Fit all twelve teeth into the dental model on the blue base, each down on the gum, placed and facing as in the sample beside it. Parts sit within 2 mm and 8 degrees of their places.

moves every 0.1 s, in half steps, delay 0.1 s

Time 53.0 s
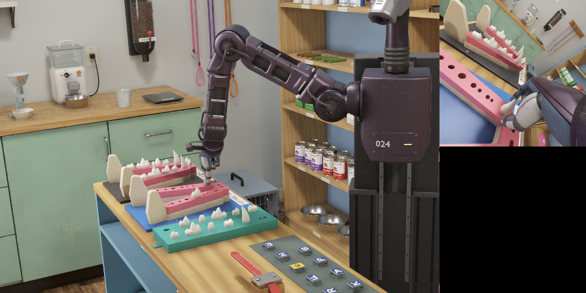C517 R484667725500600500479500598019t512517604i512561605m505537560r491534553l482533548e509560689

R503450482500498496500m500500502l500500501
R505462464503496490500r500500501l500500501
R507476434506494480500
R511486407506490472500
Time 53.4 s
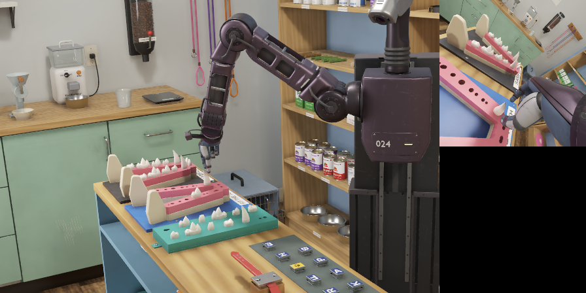C517 R484658724501600500478500598018t513518604i513561606m505537562r491534555l482533549e513553684

R515492385507488466500l501500501
R518494375509486465500
R516500371511486465500
R516506371513486465500
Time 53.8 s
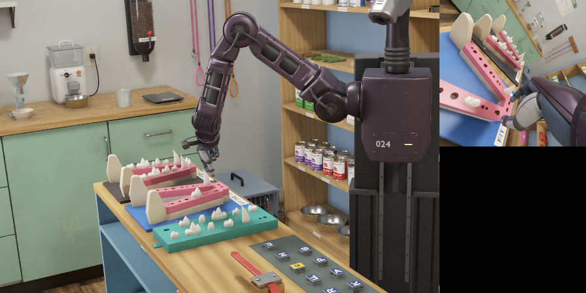C517 R487655702522597507470500595018t512518604i513561606m506537562r491534556l482533550e514551678

R513516379511488467500
R515528389510488469500
R510552417508492477500e460570447
R508574444505494484500e462578441
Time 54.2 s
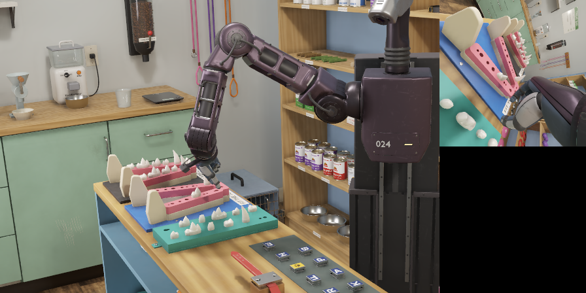C517 R490657679543589518461500592018t512518604i513561606m506537562r491534556l482533550e508559670

R504580472e469572460
R503568492
R502550502
R502532502
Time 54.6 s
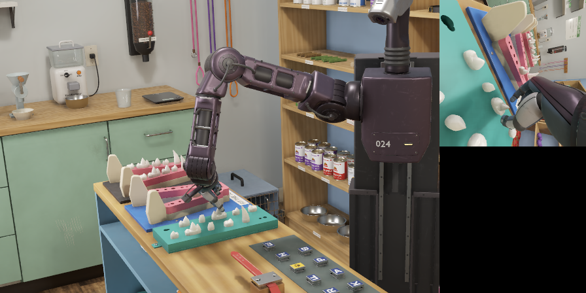C517 R492671671549584522459500591018t512518604i513561606m506537562r491534556l482533550e501573662

R502516500
hold
hold
hold
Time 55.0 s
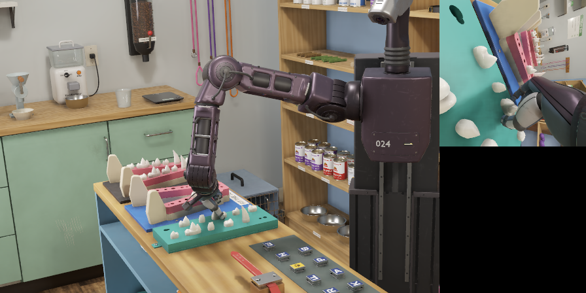C517 R492676672548585522459500591018t512518604i513561606m506537562r491534556l482533550e500576662

R502500500
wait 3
Rt500505500i500494500
hold
Ri500493499
Rt500504500i500493499
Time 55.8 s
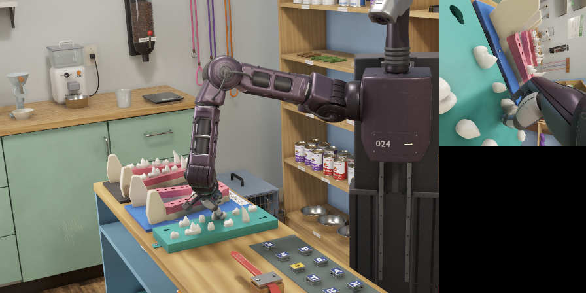C517 R492676672548585521459500591013t513521604i513557606m506537562r491534556l482533550e500576662

Rt500504500i500494500
hold
Rt500499500i500499500
Rt501504499i501495498m500500499r500500499l500500499
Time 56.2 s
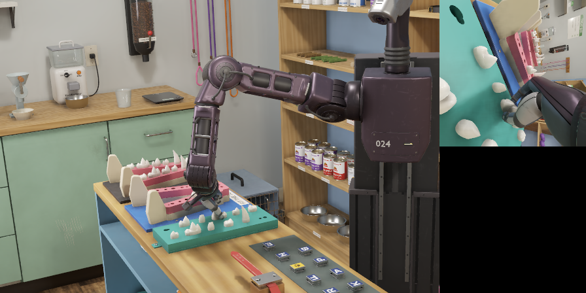C517 R491676672548585521459500591008t513524605i513552606m506537562r491534556l482533550e500576662

R502492498m500500497r500500497l500500498
R502482498t501506499i501494499
R502466498t500506499m500500497l500500498
R502450500m500500498r500500498l500500498
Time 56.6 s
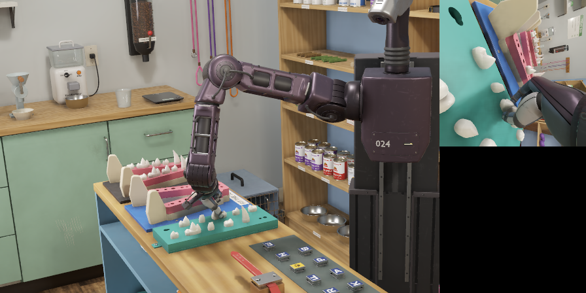C517 R491675672548585521459500591007t513524604i513551605m506537560r491534553l482533548e500575662

R500434502500494500500i501495498m500500498r500501498
R495420508496486498500
R489428517492468493500
R482452527487450491500
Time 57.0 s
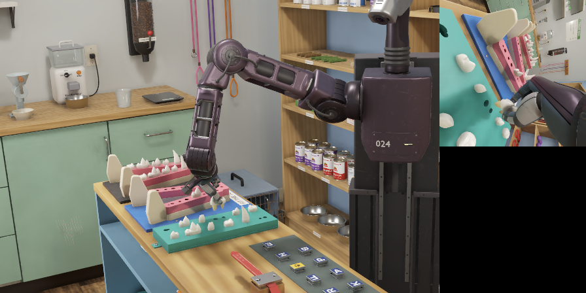C517 R491663672548585522455501589007t513525605i513551605m506537558r492534551l482533547e505565664

R475476536485432487500e524460532
R471488540483424483500e521468536
R469494540485418481500
R469494540489416481500
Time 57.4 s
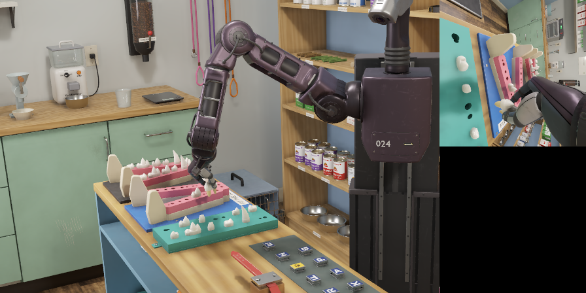C517 R486656679544584533424515563007t513525605i513551605m506537558r492535551l482533546e510555671

R469496542493416485500
R471496542497418488500
R473496542499418490500
R473496540501418492500
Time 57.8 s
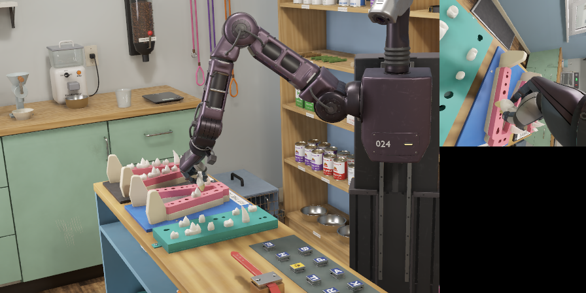C517 R479655687532582547405526518007t513525605i513551605m506537558r492535551l482533546e513551679

R473498542500418498500
R473500544500416502500
R472500546498416506500
R472498548495418508500
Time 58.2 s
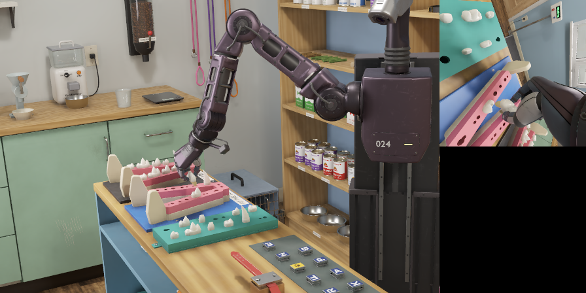C517 R472655697501581558414530459007t513525605i513551605m506537558r492535551l482533546e517550692

R472498548491418511500
R472500550489418511500
R472504552485416511500
R472504554481416509500
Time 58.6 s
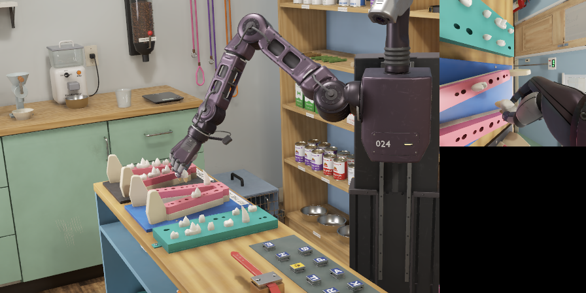C517 R465655706466583544448522417007t513525605i513551605m506537558r492535551l482533546e527558720

R472512552477420506500
R472520550476424502500
R475526536478438500500
R482526525484456499500
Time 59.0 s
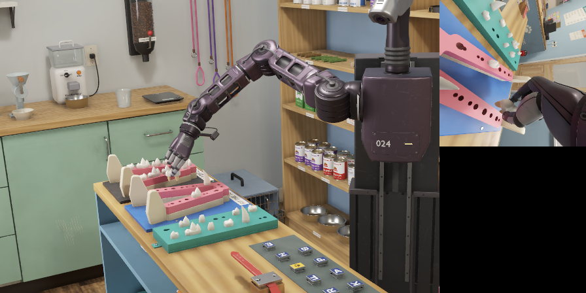C517 R458658716447585507499507400007t513525605i513551605m506537558r492535551l482533546e535582738

R489518511492474499500
R498510504
R502504500500498500500
hold
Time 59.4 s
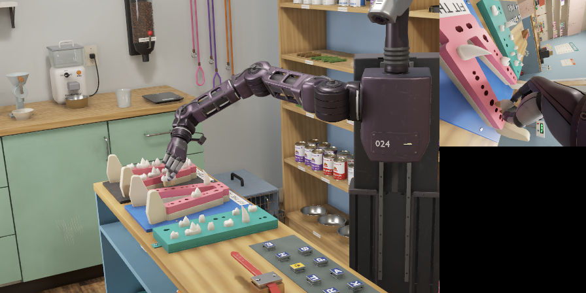C517 R455662719448585489521500402007t513525605i513551605m506537558r492535551l482533546e530595737

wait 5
R502498496
hold
hold
R502498496
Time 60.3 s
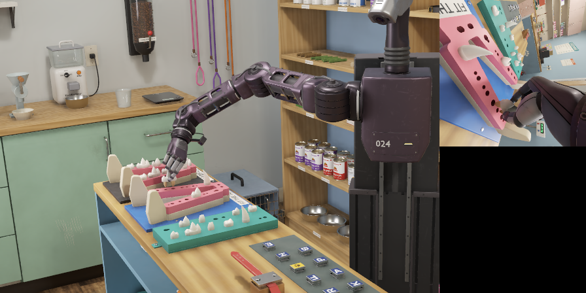C517 R456662719448585489521500402007t513525605i513551605m506537558r492535551l482533546e530595737

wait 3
R502500496500498500500
R500502494
R500504494t501505499i500495499
R502506494
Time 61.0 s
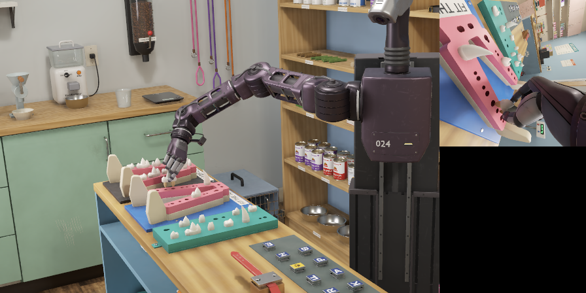C517 R456663719448585488521500402007t513525605i513551605m506537558r492535551l482533546e530595737

R502512496
R502518496
R502522498
R502522496
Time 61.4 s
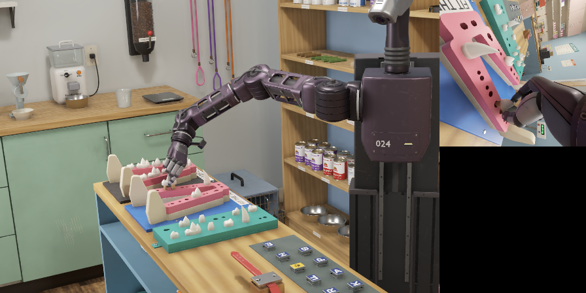C517 R456665718448585488522500402007t513525605i513551606m506537558r492535551l482533546e529597737

R502514496
hold
hold
hold
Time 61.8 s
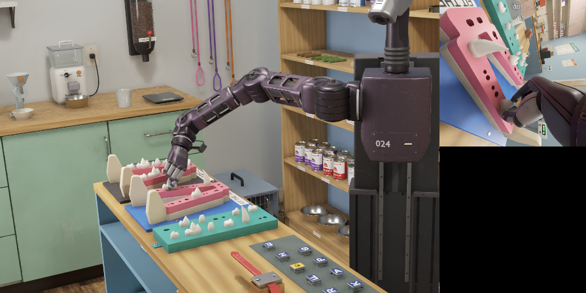C517 R456668718448585488522500402007t513525605i513551606m506537558r492535551l482533546e529599737

R502500498t500503499i500498499
R500502498t501500500i500499500
Rt500498500i500502500
Rt500496500i500504500
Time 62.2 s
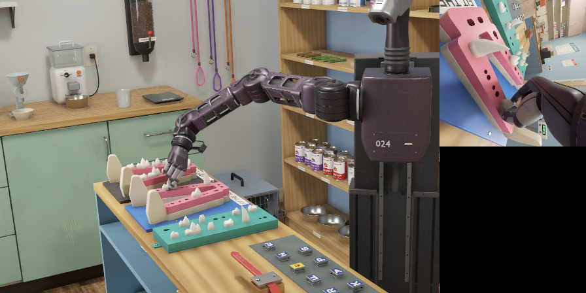C517 R456669718448585488522500402008t513524605i513552606m506537558r492535551l482533546e529599737

Rt500491500i500511500m500500501r500500501l500500501
R502496496t500493500m500500502r500500502
R502486496t500496500i500506500l501499502
R504472496m500500503r500500502l501499502
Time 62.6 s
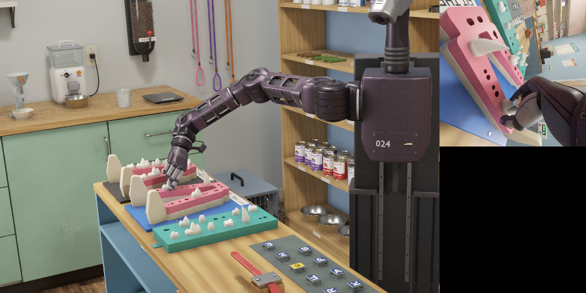C517 R456669718448585488522500402020t513517605i513561606m506537559r492535552l482533547e529599737

R513456485t500501500m500500503r500500502l500500501
R525446468500498502500l500500501
R545446437500494504500l500500501
R563456415498490506500r500499501
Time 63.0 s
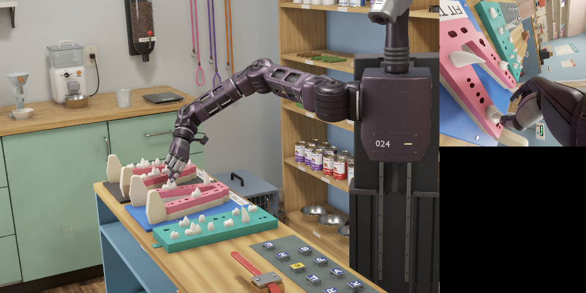C517 R458660715448584488522500402019t513517605i513561606m506537562r492535554l482533549e532592738

R576472396498490506500t499500500
R581486388497488508500
R583496384497488508500
R585500382495488508500
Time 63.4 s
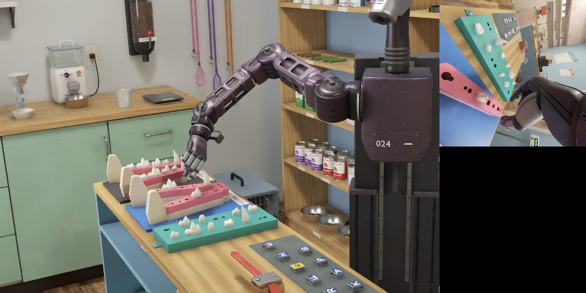C517 R473655695445582484529500404019t513517605i513561606m506537562r492534555l482532550e540582741

R585502382496488506500
R585506384496488506500
R581514388498488506500
R574524399498488506500
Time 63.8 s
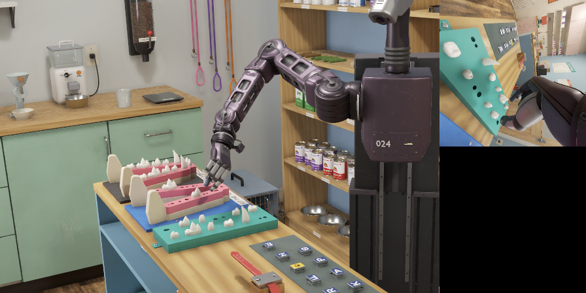C517 R489656672442579478536500407019t512517605i513561606m506537562r492534555l482532550e541579740

R556548422498490504500
R536572451498494502500
R518576475
R509566489
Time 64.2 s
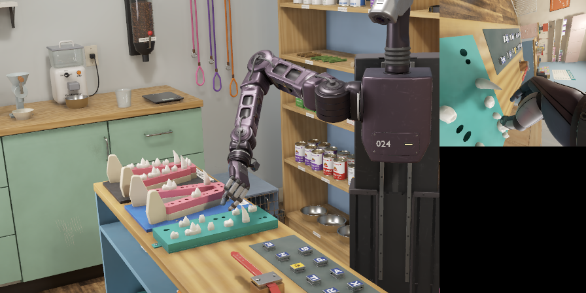C517 R499664659442577474541500409019t512517605i513561606m506537562r492534555l482532550e533586738

R504548496
R502534498
R502518498
hold
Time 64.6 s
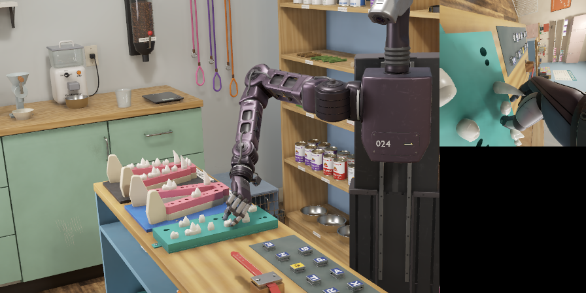C517 R500675658442577473541499409019t512517605i513561606m506537562r492534555l482532550e530597738

hold
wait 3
R500500498
R498500500
R500500500500500502500
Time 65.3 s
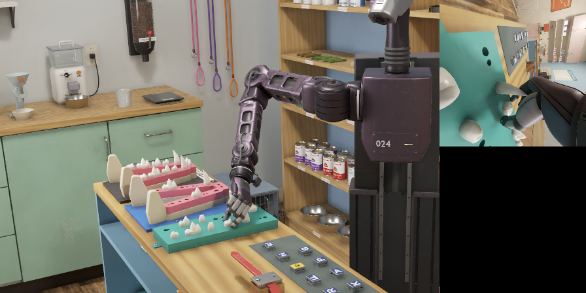C517 R499676658442577473541500409019t512517605i513561606m506537562r492534555l482532550e530597738

hold
hold
hold
R500500496t500506500i500494500
hold
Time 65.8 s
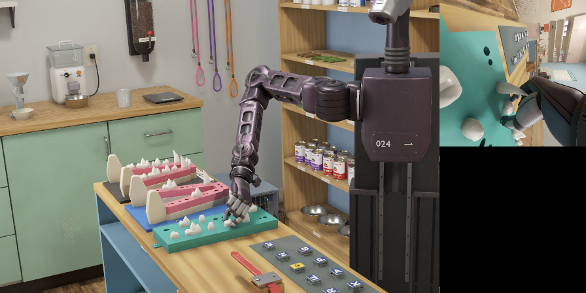C517 R499676658441576473541500409019t512517605i513561606m506537562r492534555l482532550e531598738

Ri500494500
Rt500505500i500494500
Rt500504500i500494500
Rt500504500i500493500
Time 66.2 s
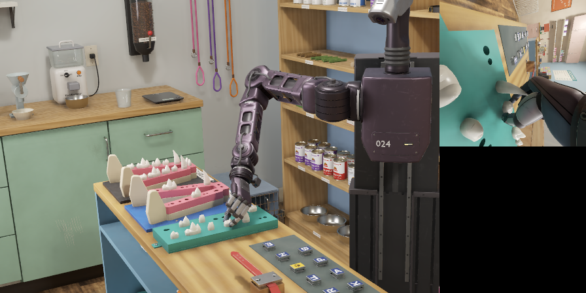C517 R499676658441576473541500409010t513523605i513555606m506537562r492534555l482532550e530598738

Rt500503499i500495499
Rt501505498i501494498m500500498r500500498l500501499
R500498498m500500497l500500498
R500488498i501495498r500500497
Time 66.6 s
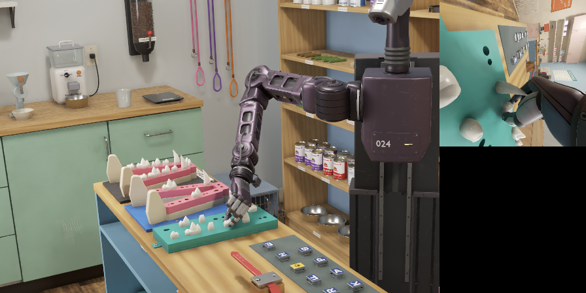C517 R499676658441576473541500409008t512524605i513553606m506537562r492534555l482532550e530598738

R502474498t500505499m500500497l501500498
R502458498
R500446500
R487438509500498500500t500505499r500501499l500501499
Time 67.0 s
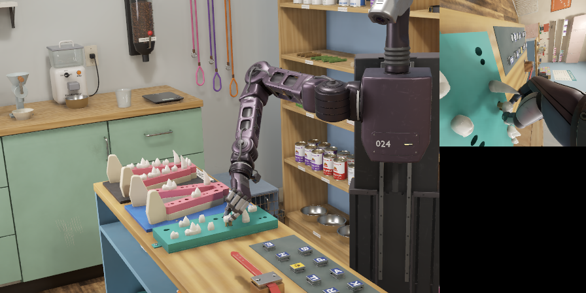C517 R499671658441576473541500409008t513524604i513552606m506537558r492534552l482533547e531593738

R468436522500494500500
R437452541500490500500
R411474559500488500500e510506507
R392492576500484500500
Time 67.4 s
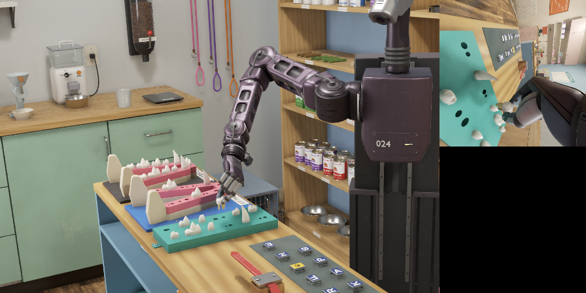C517 R493660663443577471544500410008t513524604i513552605m506537558r492534551l482534546e534583738

R383498583500482500500
R388504580500484500500
R396508570500486502500
R424514552502488502500
